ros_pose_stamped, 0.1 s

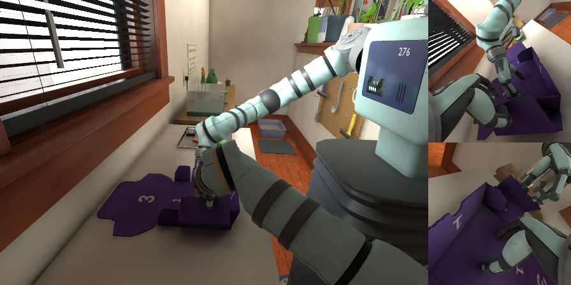R 489 13 14, 0 1 -100, 19 98 1, 53, tips 13 2 104, 17 66 104, 4 69 104. L 483 102 93, 10 -18 -98, -46 86 -20, 12, tips 14 -22 89, 14 -57 90, 5 -37 59. Base. Camera 433 537 424, 6 -92 -40, -100 -8 2
right_pose: {position: {x: 0.4889, y: 0.0130, z: 0.0139}, orientation: {x: -0.093, y: -0.996, z: -0.003, w: 0.001}}
right_gripper: {position: 0.0529}
right_thumb: {thumb_x: 0.0126, thumb_y: 0.0021, thumb_z: 0.1040}
right_index: {index_x: 0.0175, index_y: 0.0663, index_z: 0.1044}
right_middle: {middle_x: 0.0038, middle_y: 0.0688, middle_z: 0.1042}
left_pose: {position: {x: 0.4828, y: 0.1022, z: 0.0933}, orientation: {x: -0.243, y: 0.965, z: -0.098, w: 0.025}}
left_gripper: {position: 0.0120}
left_thumb: {thumb_x: 0.0135, thumb_y: -0.0221, thumb_z: 0.0890}
left_index: {index_x: 0.0145, index_y: -0.0567, index_z: 0.0900}
left_middle: {middle_x: 0.0052, middle_y: -0.0366, middle_z: 0.0586}
base: {forward: 0.0000, left: 0.0000, turn_left: 0.000}

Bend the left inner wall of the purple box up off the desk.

right_pose: {position: {x: 0.4882, y: 0.0115, z: -0.0014}, orientation: {x: -0.093, y: -0.996, z: -0.001, w: 0.002}}
right_gripper: {position: 0.0513}
right_thumb: {thumb_x: 0.0132, thumb_y: 0.0075, thumb_z: 0.1045}
right_index: {index_x: 0.0177, index_y: 0.0707, index_z: 0.1056}
right_middle: {middle_x: 0.0037, middle_y: 0.0710, middle_z: 0.1054}
left_pose: {position: {x: 0.4838, y: 0.1359, z: 0.0818}, orientation: {x: -0.244, y: 0.964, z: -0.100, w: 0.024}}
left_gripper: {position: 0.0132}
left_thumb: {thumb_x: 0.0146, thumb_y: -0.0201, thumb_z: 0.0900}
left_index: {index_x: 0.0145, index_y: -0.0587, index_z: 0.0909}
left_middle: {middle_x: 0.0052, middle_y: -0.0366, middle_z: 0.0626}
base: {forward: 0.0000, left: 0.0001, turn_left: 0.000}
